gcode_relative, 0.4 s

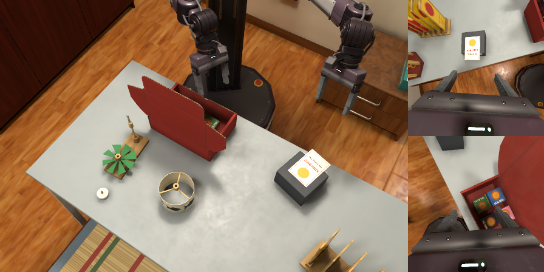R 441 -119 186, 42 9 -90, 48 -87 14, 88. L 590 212 247, 40 -18 -90, -82 -50 -27, 88. Base. Camera 1211 -209 1205, -50 3 -87, 11 99 -2

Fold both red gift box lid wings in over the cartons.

T1 G91 G1 X0.0 Y0.5 Z0.1
T2 G91 G1 X0.0 Y0.5 Z-0.1
M100 (base) 17.2 64.4 -14.0
